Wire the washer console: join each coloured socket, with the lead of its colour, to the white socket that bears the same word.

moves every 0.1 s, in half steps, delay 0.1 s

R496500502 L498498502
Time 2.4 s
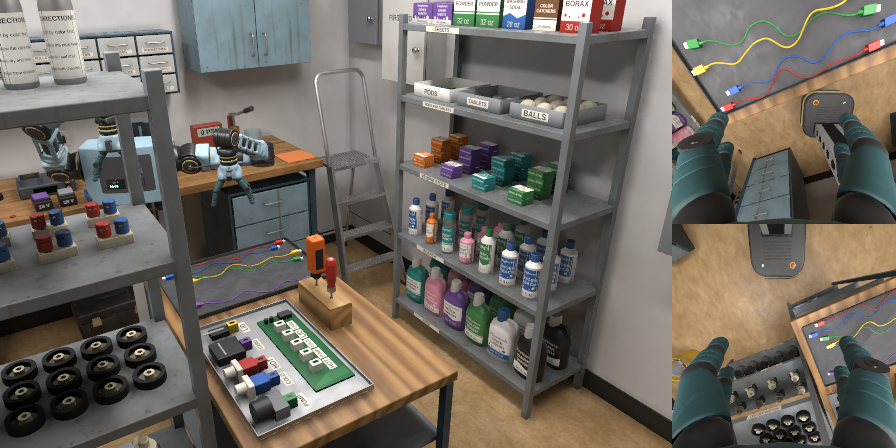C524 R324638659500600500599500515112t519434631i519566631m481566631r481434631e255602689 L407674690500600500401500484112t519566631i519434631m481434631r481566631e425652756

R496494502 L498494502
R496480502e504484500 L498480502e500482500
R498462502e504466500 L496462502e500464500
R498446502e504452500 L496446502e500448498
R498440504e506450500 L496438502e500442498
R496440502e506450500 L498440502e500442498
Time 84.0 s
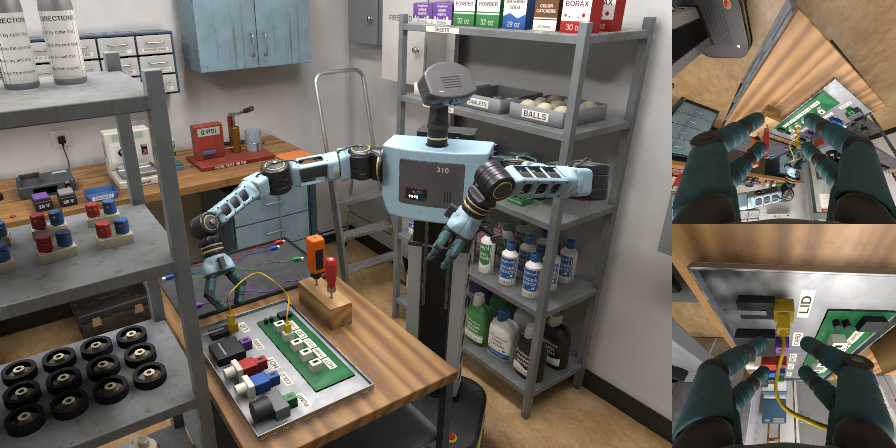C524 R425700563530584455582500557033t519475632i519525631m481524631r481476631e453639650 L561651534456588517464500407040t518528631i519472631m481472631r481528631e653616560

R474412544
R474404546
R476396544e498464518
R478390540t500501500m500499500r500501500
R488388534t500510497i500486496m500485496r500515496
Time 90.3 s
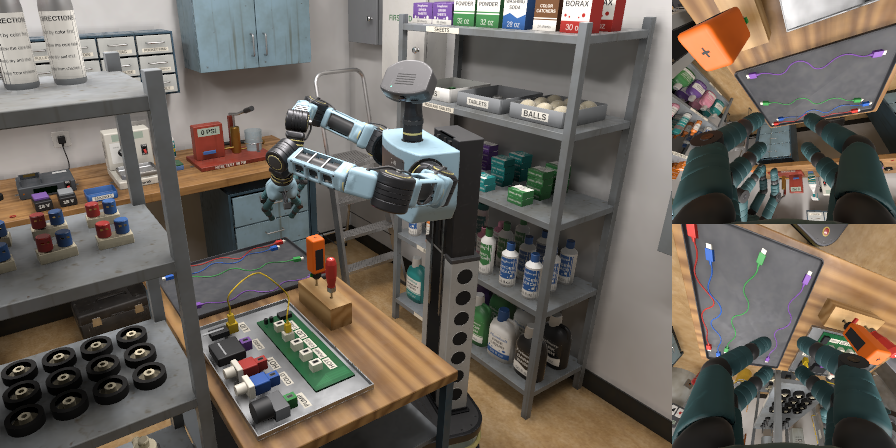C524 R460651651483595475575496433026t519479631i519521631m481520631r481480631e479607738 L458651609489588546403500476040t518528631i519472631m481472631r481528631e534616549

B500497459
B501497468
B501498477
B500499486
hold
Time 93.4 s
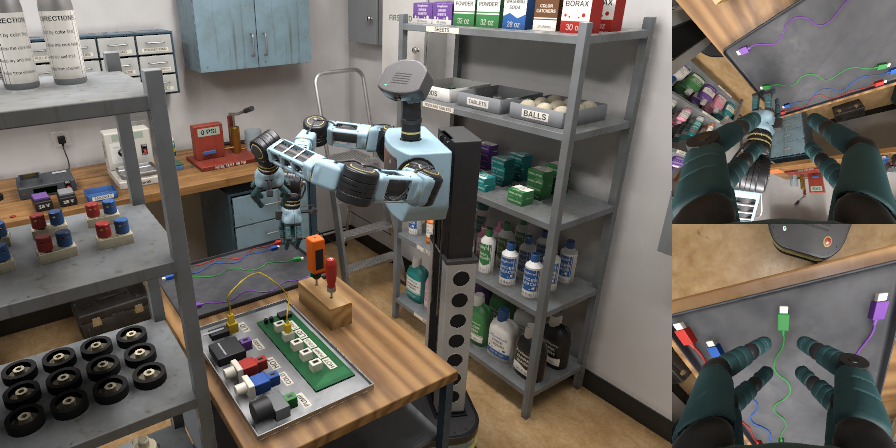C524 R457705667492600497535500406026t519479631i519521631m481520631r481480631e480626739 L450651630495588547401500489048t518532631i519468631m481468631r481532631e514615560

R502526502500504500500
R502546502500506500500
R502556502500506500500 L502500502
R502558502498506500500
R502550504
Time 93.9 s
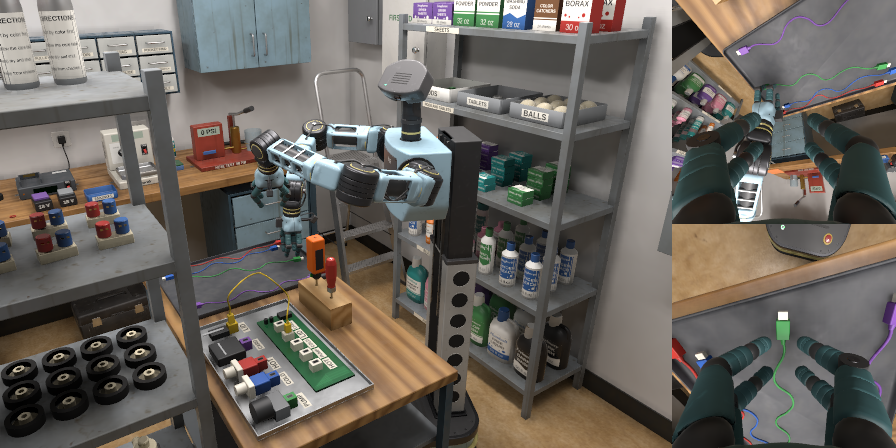C524 R457714667492600498531500405026t519479631i519521631m481520631r481480631e480630737 L450651630495588547401500489048t518532631i519468631m481468631r481532631e514615560

R502536504
R502522502
hold
hold
hold
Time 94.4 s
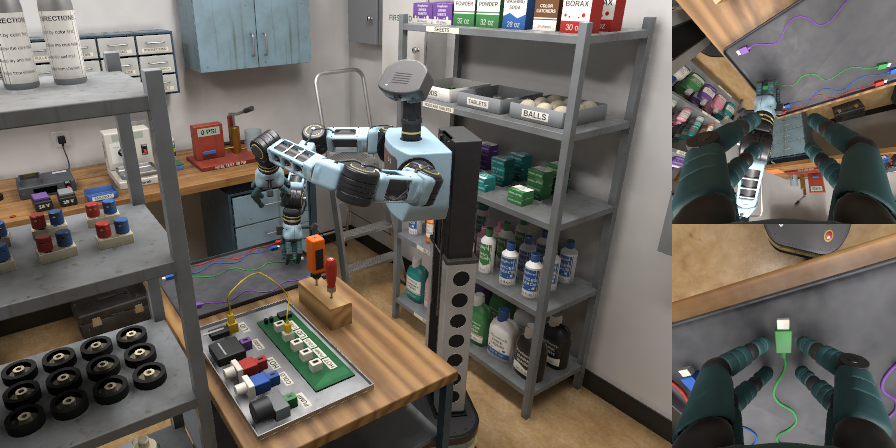C524 R457720667492600497530500405026t519479631i519521631m481520631r481480631e480634736 L450651630495588547401500489048t518532631i519468631m481468631r481532631e514615560

Rt500505500i500495500m500496500r500504500
hold
Rm500496500
Rt500505500i500495500m500496500r500504500
Rt500505500i500495500m500496500r500504500
Ri500495500m500496500r500504500
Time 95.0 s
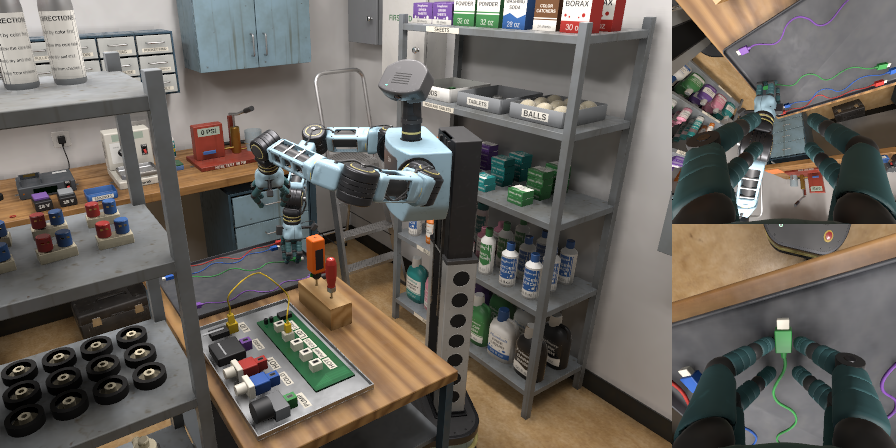C524 R457720667492600497530500405018t519484631i519517631m481516631r481484631e480634736 L450651630495588547401500489048t518532631i519468631m481468631r481532631e514615560

Rt499500500i500499500m500496500r500504500
Rt500499500m500496501r500504501
Rm500496501r500504501
Rm500495500r500504500
Rm500494500r500506500
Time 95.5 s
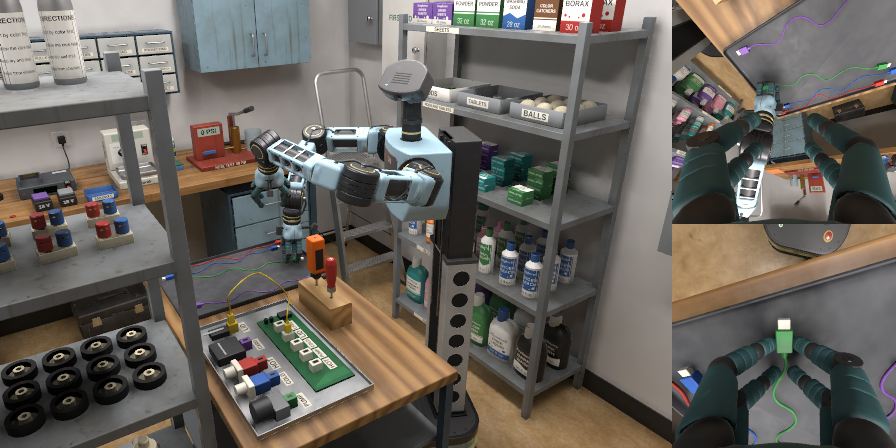C524 R457720667492600497530500405015t519485631i519516631m481511631r481489631e480634736 L450651630495588547401500489048t518532631i519468631m481468631r481532631e514615560

Rt500501500i500497500m500497499r500503499
Rt500506498i500491497m500492496r500508496
Rt500510496i500484494m500486492r500513493
Rt500512496i500482493m500485492r500515492
R502496502500498502500i500483493
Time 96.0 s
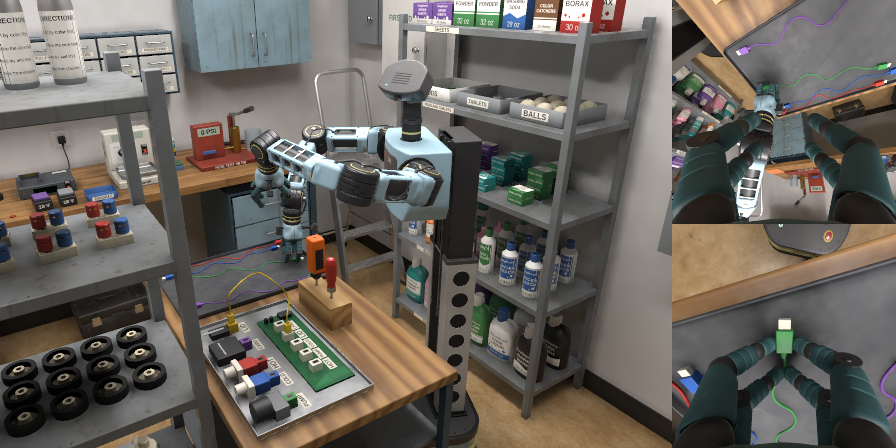C524 R457720667492600497530500405013t519486630i519515631m481506630r481494630e480634736 L450651630495588547401500489048t518532631i519468631m481468631r481532631e514615560

R502482502500494502500t500510496
R502458502498488502500
R500434504496482504500
R500410508494472504500
R496392512492466506500
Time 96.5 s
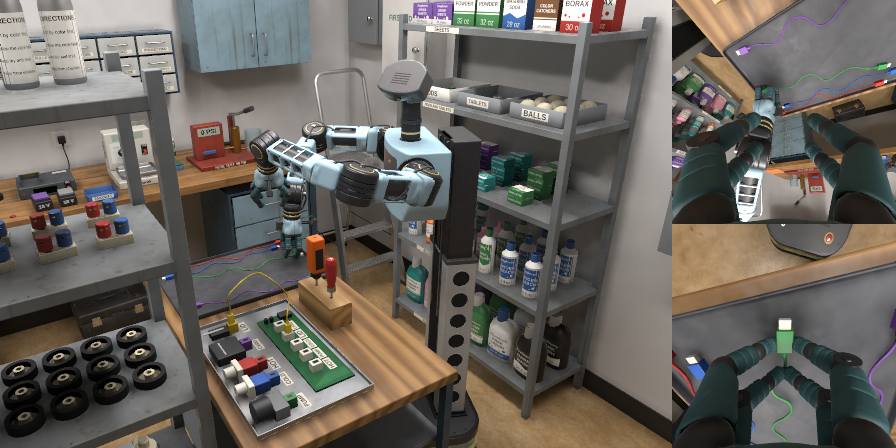C524 R457714667491599495536499407012t519487630i519515631m481506630r481494630e480631739 L450651630495588547401500489048t518532631i519468631m481468631r481532631e514615560

R494380514490460506500e522446550
R492374516490458506500
R490372516490456506500
R490370518490456506500
R490370518490456506500
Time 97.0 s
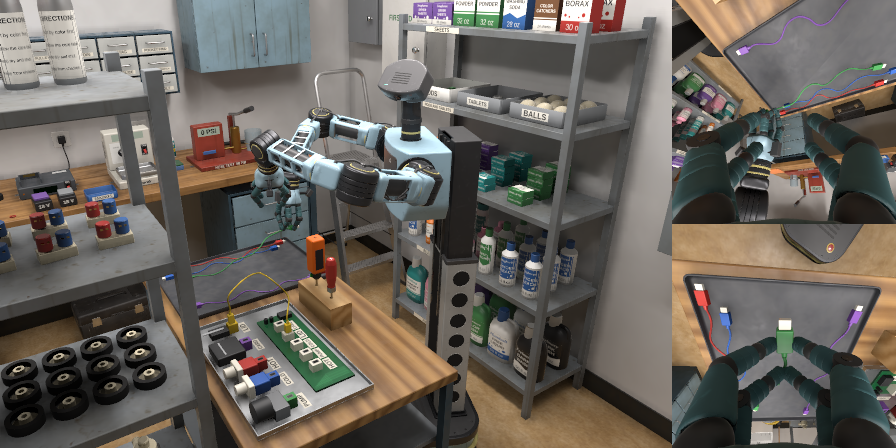C524 R455688670489598485562495422012t519487630i519515631m481506630r481494630e485620750 L450651630495588547401500489048t518532631i519468631m481468631r481532631e514615560

R492370518490456506500 L504500502
R492370516490456506500 L504512502504500502500
R490370516490456506500 L502526504508500502500
R490372514490454506500 L502550508516500502500
R488374514490456508500 L502570512524500502500
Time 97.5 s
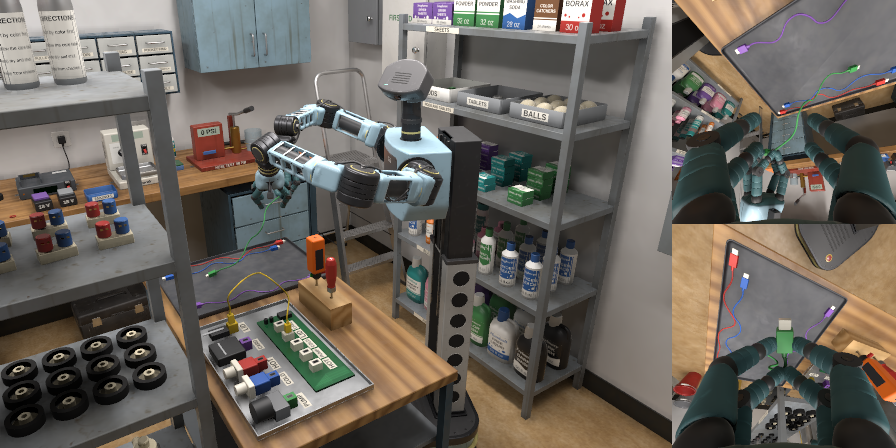C524 R453661673491596475583494445012t519487630i519515631m481506630r481494630e490614757 L450652630495588548401500490048t518532631i519468631m481468631r481532631e514616559

R486382510490456508500 L502588516530500502500
R484388506490456508500 L504596516532500502500
R482396500490456506500e496470468 L504596520530500504500
R480400498490456506500e492470458 L502588524526500504500
R480404498490458506500 L500572532520498502500
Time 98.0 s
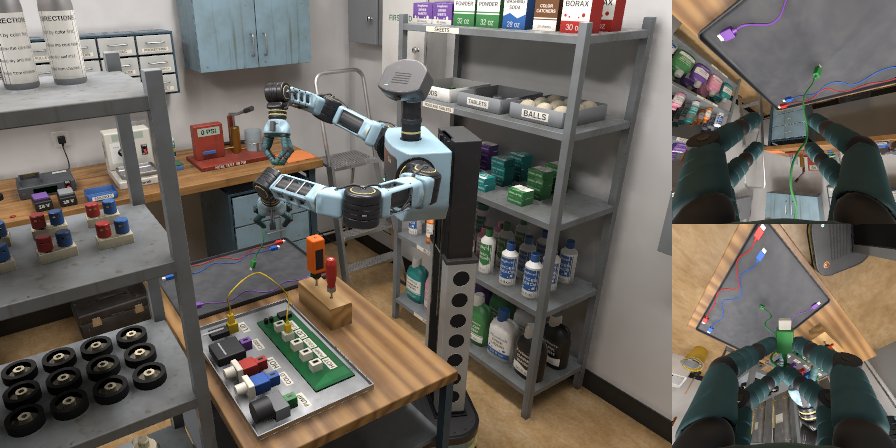C524 R450634675496594465597496477012t519487630i519515631m481506630r481494630e491608754 L450669634494577564401500490048t518532631i519468631m481468631r481532631e516629554

R484412498490460506500 L500554542514498502500
R488430500492468506500 L498538548
R492452500496478506500 L498526548
R496474500498488504500 L500518538
L500510528
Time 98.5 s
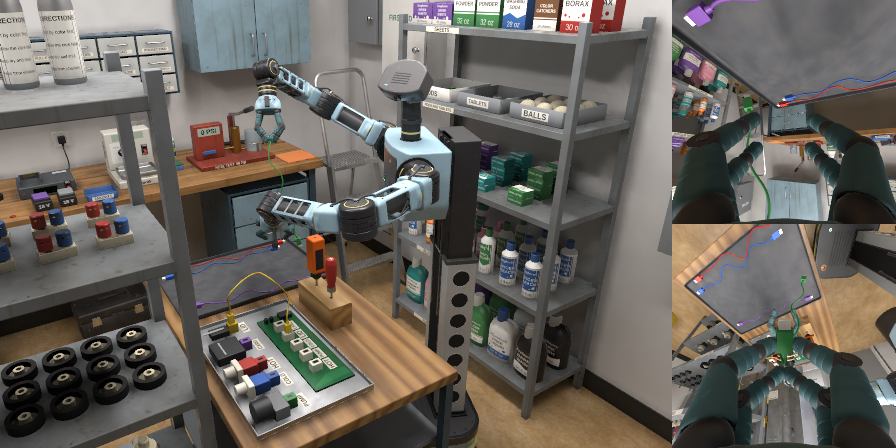C524 R445614674504591458600499509012t519487630i519515631m481506630r481494630e489603745 L449684643492568573401500489048t518532631i519468631m481468631r481532631e514637557

L502506516
hold
hold
hold
L502498500
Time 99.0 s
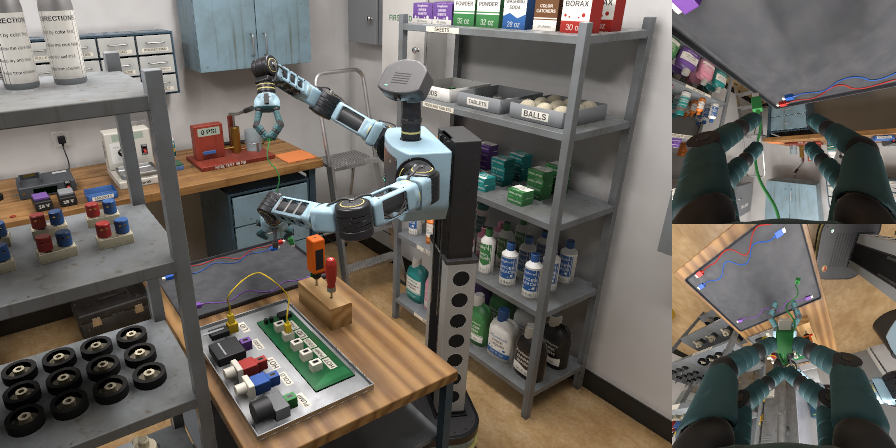C524 R445613674505591458599500511012t519487630i519515631m481506630r481494630e489602744 L449685647492568573401500489048t518532631i519468631m481468631r481532631e512637558

hold
hold
R502500500
hold
hold
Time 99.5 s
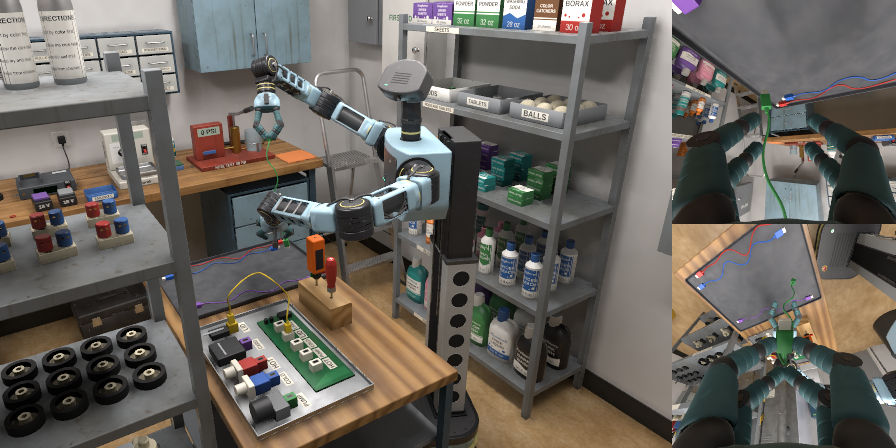C524 R445613674504591458599500511012t519487630i519515631m481506630r481494630e489602744 L449685647492568573401500489048t518532631i519468631m481468631r481532631e512637558

hold
hold
hold
hold
hold
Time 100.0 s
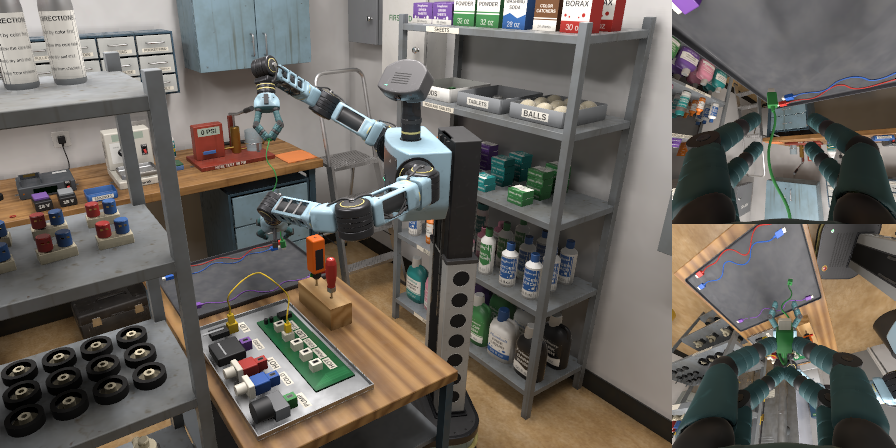C524 R445613674504591458599500511012t519487630i519515631m481506630r481494630e489602744 L449685647492568573401500489048t518532631i519468631m481468631r481532631e512637558

hold
hold
hold
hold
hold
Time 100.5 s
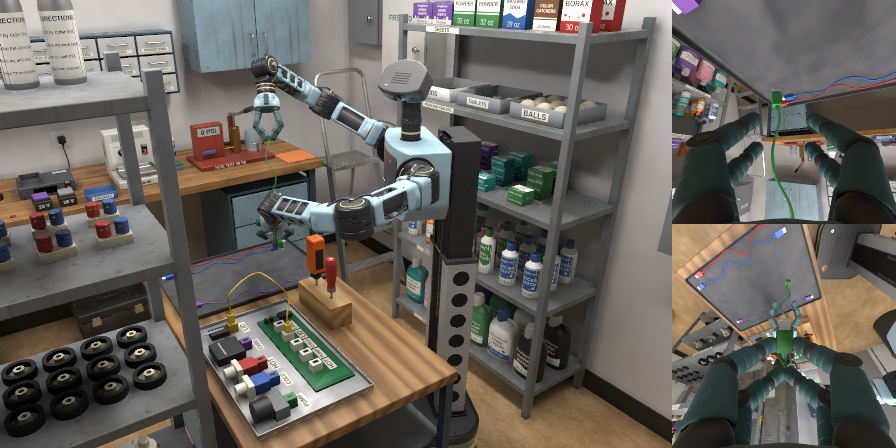C524 R445613674504591458599500511012t519487630i519515631m481506630r481494630e489602744 L449685647492568573401500489048t518532631i519468631m481468631r481532631e512637558

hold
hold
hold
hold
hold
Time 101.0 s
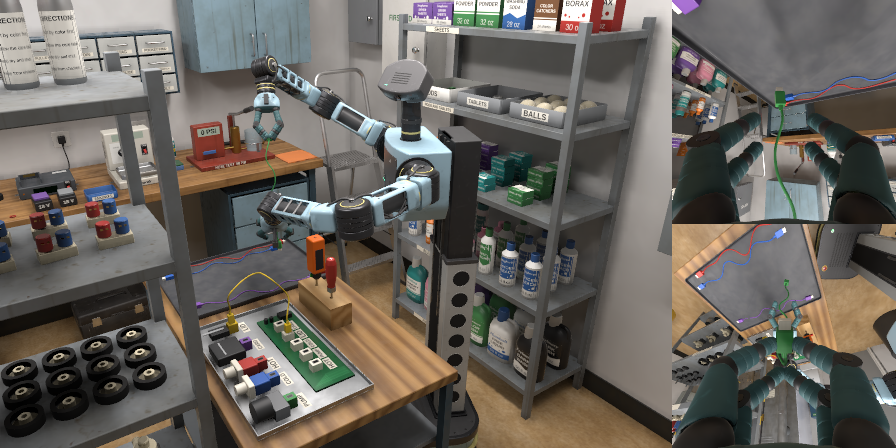C524 R445613674504591458599500511012t519487630i519515631m481506630r481494630e489602744 L449685647492568573401500489048t518532631i519468631m481468631r481532631e512637558

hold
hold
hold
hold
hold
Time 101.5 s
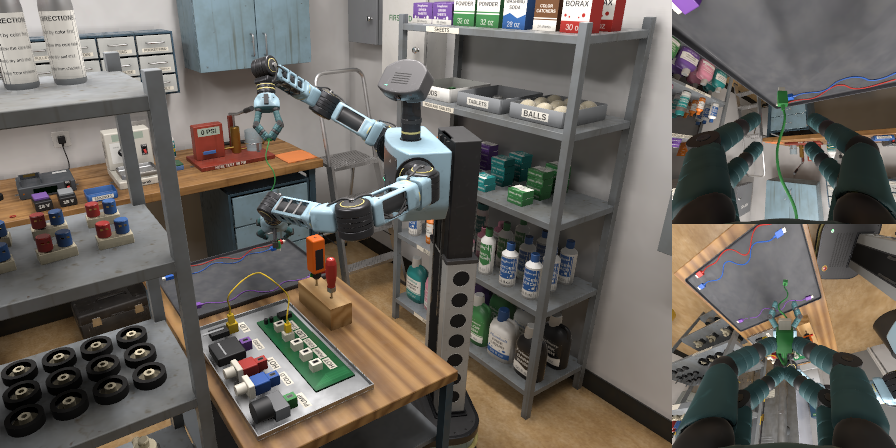C524 R445613674504591458599500511012t519487630i519515631m481506630r481494630e489602744 L449685647492568573401500489048t518532631i519468631m481468631r481532631e512637558

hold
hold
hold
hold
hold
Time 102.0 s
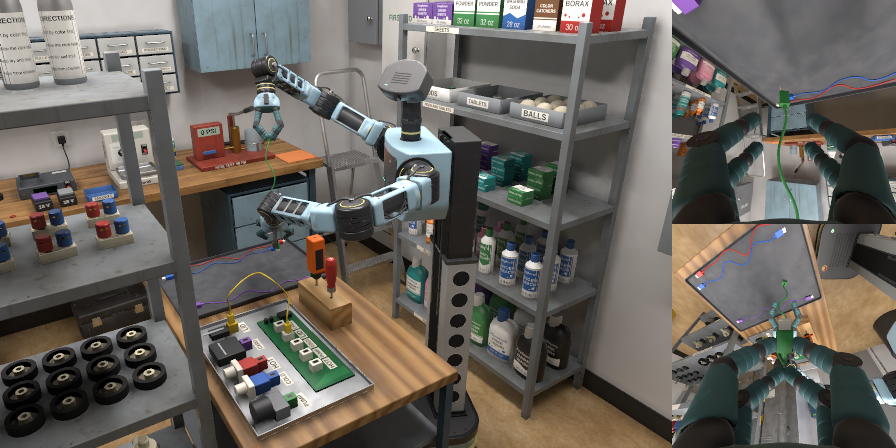C524 R445613674504591458599500511012t519487630i519515631m481506630r481494630e489602744 L449685647492568573401500489048t518532631i519468631m481468631r481532631e512637558

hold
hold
L500502504496504498500t500496500i500504500m500504500r500496500
L498508508492508498500t500496499i500505499m500506499r500494499
L494516516488514496500t500497500i500503500m500503500r500497500
L490522524484516494500t500496499i500507499m500507499r500493499
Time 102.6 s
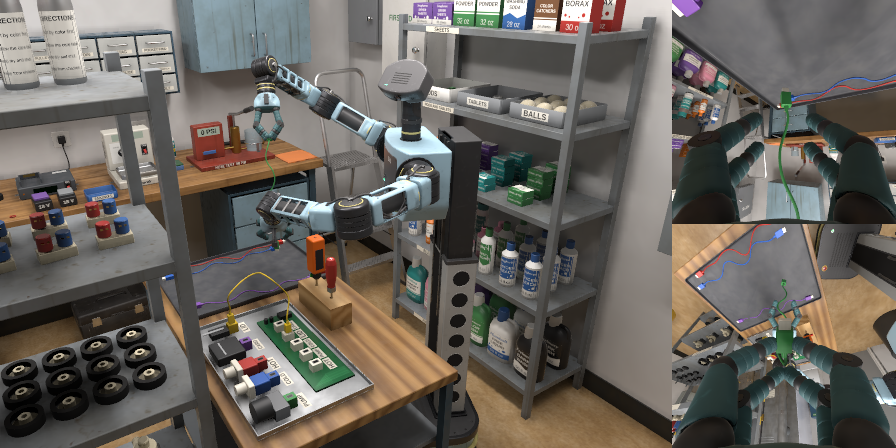C524 R445613674504591458599500511012t519487630i519515631m481506630r481494630e489602744 L448686647493569572400500491045t518530631i519470631m481469631r481531631e510637560

L490526528482516494500t500499500i500500501m500499500r500501500e454492558
L494526532484516496500i500499500m500499500r500501500
L498524530488512498500
L502522528490508498500t500501500i500499500
L504518522
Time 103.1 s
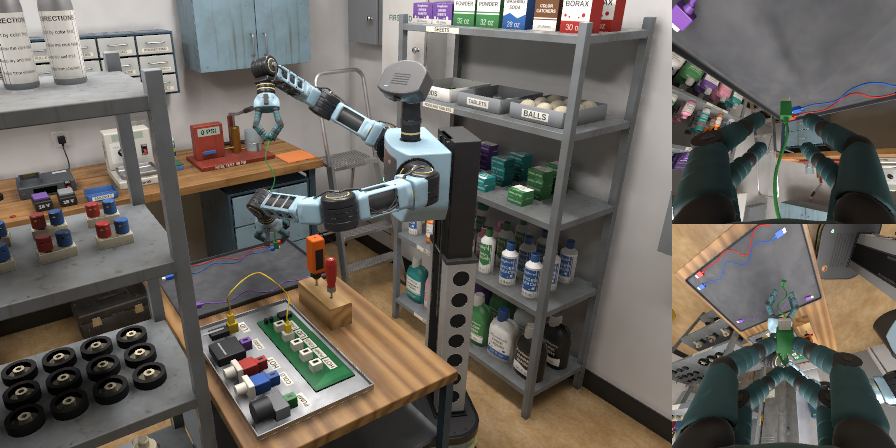C524 R445613674504591458599500511012t519487630i519515631m481506630r481494630e489603743 L446692653506577563400504503039t518527631i519472631m481472631r481528631e502636570

L504512516496502500500
hold
L502502504
L502500500500500500500
hold
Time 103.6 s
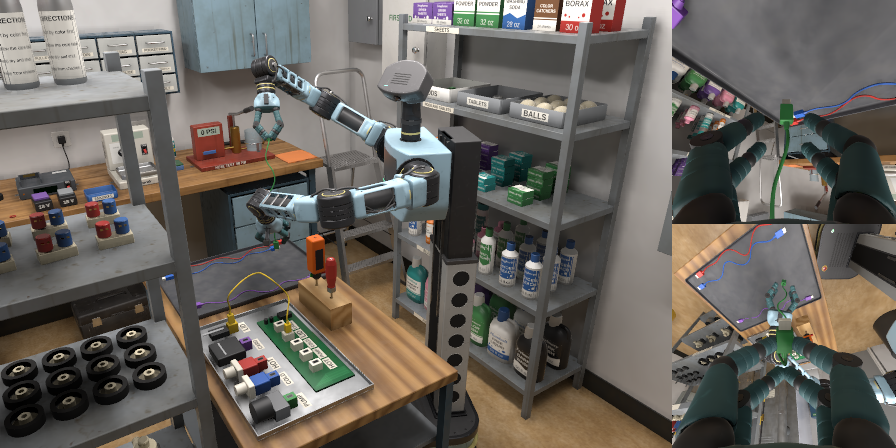C524 R445613674504591458599500511012t519487630i519515631m481506630r481494630e489603743 L446695656507579560400505505040t518528631i519472631m481472631r481528631e500637574

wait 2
Rt500518491i500472485m500475484r500525484 L502502504500502500500t500496500i500505500m500505500r500495500
Rt500528483i500458470m500462468r500537469 L502508510498502500500
Rt500531479i500454463m500459461r500541461 L502514516496504498500t500496500
Ri500454462 L502518522496506498500t500492498i500513496m500513496r500487496
Rt500530480m500459461 L500518524496504498500t500499500i500502500m500502500r500498500
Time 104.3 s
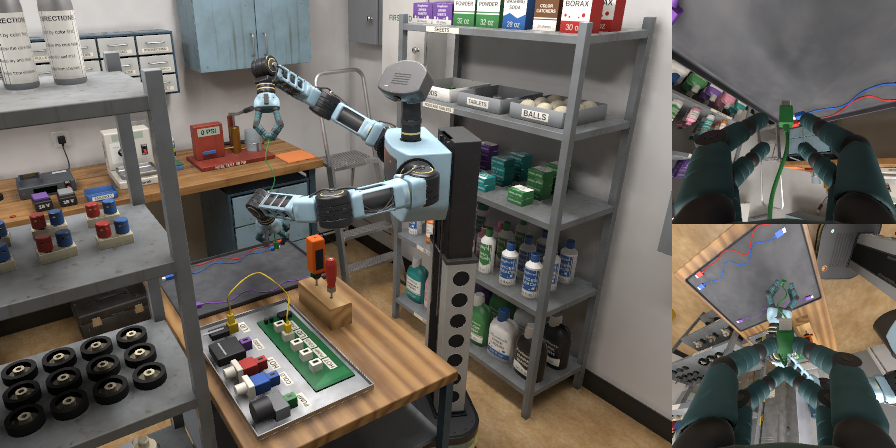C524 R445613674504591458599500511010t519488629i519514631m481505630r481495630e489603743 L446696658509580560400506507032t518524631i519476631m481476631r481524631e499637576

L502514524496504500500t500489497i500518494m500518494r500482494
Rt500530481 L502508518t500503502i500495502m500495502r500505502
L504504512
Li500489503
Li500494501
